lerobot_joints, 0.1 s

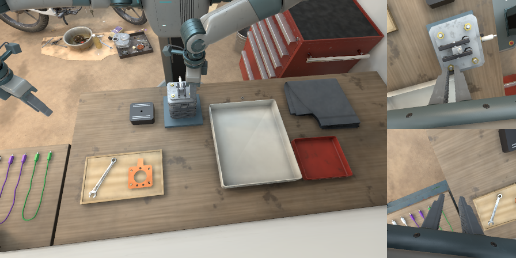R joints 124 67 -113 94 -77 98 -124, 558 -511 227, 0 0 -100, 52 85 0, 33. L joints 122 17 -113 110 -64 70 -17, 510 24 184, 0 0 -100, -99 16 0, 12. Torso joints 671. Base. Camera 973 -44 813, -43 7 -90, 12 99 2
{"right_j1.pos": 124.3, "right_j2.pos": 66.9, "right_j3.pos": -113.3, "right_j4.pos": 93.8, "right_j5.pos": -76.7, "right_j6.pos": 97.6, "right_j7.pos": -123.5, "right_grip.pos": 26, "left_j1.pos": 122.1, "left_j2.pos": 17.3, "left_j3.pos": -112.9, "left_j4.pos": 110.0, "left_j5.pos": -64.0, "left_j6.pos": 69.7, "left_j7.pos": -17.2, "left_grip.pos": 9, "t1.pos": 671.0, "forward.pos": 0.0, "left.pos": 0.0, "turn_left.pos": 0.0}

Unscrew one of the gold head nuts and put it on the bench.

{"right_j1.pos": 124.2, "right_j2.pos": 66.8, "right_j3.pos": -113.3, "right_j4.pos": 93.6, "right_j5.pos": -76.7, "right_j6.pos": 97.6, "right_j7.pos": -123.6, "right_grip.pos": 26, "left_j1.pos": 127.2, "left_j2.pos": 14.9, "left_j3.pos": -118.8, "left_j4.pos": 111.0, "left_j5.pos": -60.0, "left_j6.pos": 63.9, "left_j7.pos": 18.2, "left_grip.pos": 0, "t1.pos": 670.6, "forward.pos": 0.0, "left.pos": -0.2, "turn_left.pos": 0.0}
